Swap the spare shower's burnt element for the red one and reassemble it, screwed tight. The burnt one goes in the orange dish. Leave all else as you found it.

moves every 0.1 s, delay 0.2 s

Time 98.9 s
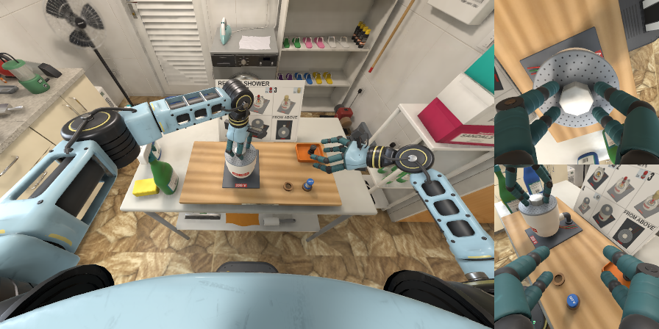C556 R561609338433555550560500580063t519460631i519540631m481540631r481460631e612590236 L493620351500600500461500408041t518529631i519471631m481471631r481529631e431559305 E501556

L499499499501435500500
L499499499501435500500
L499499499500435500500
L499499499500435500500
L499499498500434500500
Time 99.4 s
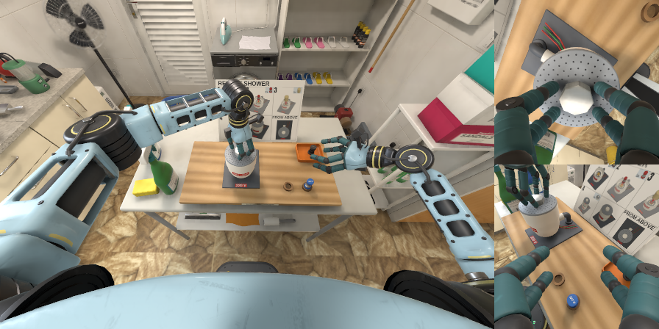C556 R561609338433555550560500580063t519460631i519540631m481540631r481460631e612590236 L492620351500600500560500420041t518529631i519471631m481471631r481529631e431560305 E501556

L499500498500434500500
L499500498501435500500
L499499499501435500500
L499499499500435500500
L499500499500435500500
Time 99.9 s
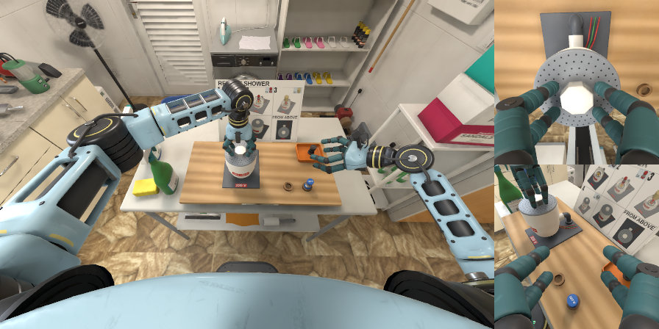C556 R561609338433555550560500580063t519460631i519540631m481540631r481460631e612590236 L492620351500600500600500506041t518529631i519471631m481471631r481529631e431562305 E501556

L499500499500435500500e503509498
L499500499500435500500
L499499499500434500500
L498500498500434500500
L498499499500435500500
